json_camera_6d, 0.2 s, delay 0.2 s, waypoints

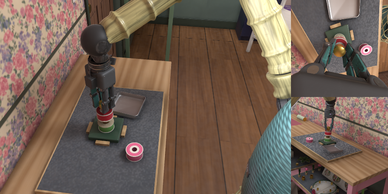R -139 20 845, -2 75 66, 76 44 -48, 32. Camera 730, 2 -75 -66
{"arm": {"position": [-0.139, 0.020, 0.845], "rotation": [0.647, -0.489, 0.585, 0.762, 0.439, -0.476], "gripper": 0.032}}

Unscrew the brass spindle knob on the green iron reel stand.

{"arm": {"position": [-0.140, 0.019, 0.845], "rotation": [-0.140, -0.645, 0.751, 0.990, -0.075, 0.120], "gripper": 0.024}}
